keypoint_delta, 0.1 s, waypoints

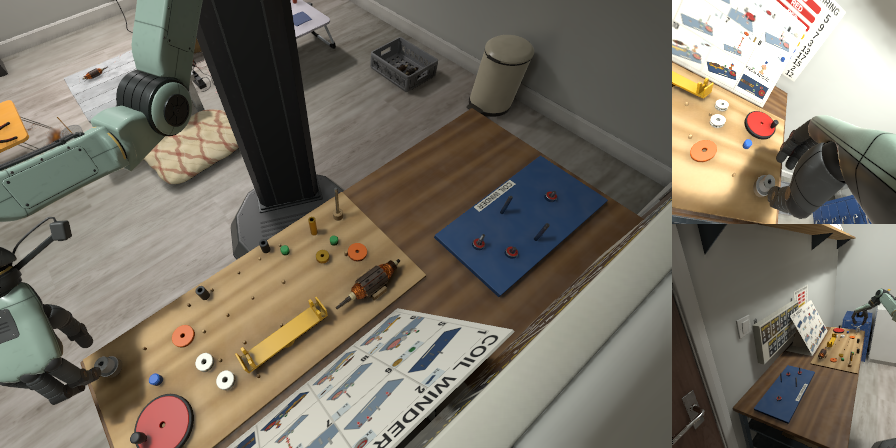R -433 584 135, 0 100 0, 37 0 -93, 38, tips 19 28 148, 31 84 150, 8 85 149, -13 48 79. Base. Camera 673, -4 84 54, 100 5 0

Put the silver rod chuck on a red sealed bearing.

R501525500497500504502500496t500500500i500500500m500500500r500500500 B500500500
